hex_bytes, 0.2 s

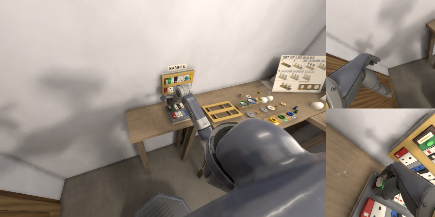R 50 532 555, -1 100 0, -34 0 94, 23, tips 15 20 124, 15 74 126, 6 43 74, -10 40 66, -21 39 60. L -467 272 30, 0 100 0, 57 0 -82, 96, tips 15 12 123, 21 -106 124, 4 -106 125, -13 -107 122, -28 -104 102. Base. Head -35 45. Camera 586, 0 70 71, 100 0 0

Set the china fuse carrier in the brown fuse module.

80480C794800800800C31800800800800800800800800800800800800800800800800800800800800800000800800800800800800800800800800800800800800800800800800800800
